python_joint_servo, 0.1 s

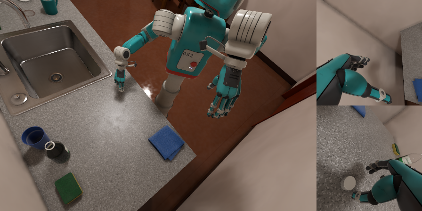R joints -46 7 43 122 60 -59 -46, 123 -289 63, 0 0 -100, 99 13 0, 44, tips 10 4 82, 16 58 83, 4 58 83, -6 26 44, -14 26 39. L joints 126 -12 -76 24 76 -93 35, 416 -27 488, 0 0 -100, -100 0 0, 63, tips 10 8 81, 14 -69 82, 3 -70 83, -8 -70 80, -19 -69 68. Torso joints 551. Camera 643 -200 787, -52 14 -85, -11 97 22
right.servo_j([-0.811, 0.119, 0.746, 2.133, 1.049, -1.024, -0.808])
right.gripper.move(0.044)
right.move_thumb(0.010, 0.004, 0.082)
right.move_index(0.016, 0.058, 0.083)
right.move_middle(0.004, 0.058, 0.083)
right.move_ring(-0.006, 0.026, 0.044)
right.move_little(-0.014, 0.026, 0.039)
left.servo_j([2.192, -0.213, -1.333, 0.412, 1.324, -1.629, 0.613])
left.gripper.move(0.063)
left.move_thumb(0.010, 0.008, 0.081)
left.move_index(0.014, -0.069, 0.082)
left.move_middle(0.003, -0.070, 0.083)
left.move_ring(-0.008, -0.070, 0.080)
left.move_little(-0.019, -0.069, 0.068)
torso.move(0.551)

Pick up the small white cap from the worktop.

right.servo_j([-0.809, 0.116, 0.733, 2.098, 1.058, -1.001, -0.845])
right.gripper.move(0.043)
right.move_index(0.016, 0.059, 0.083)
right.move_middle(0.004, 0.057, 0.083)
right.move_ring(-0.006, 0.027, 0.044)
right.move_little(-0.014, 0.026, 0.040)
left.servo_j([2.193, -0.213, -1.332, 0.413, 1.324, -1.629, 0.613])
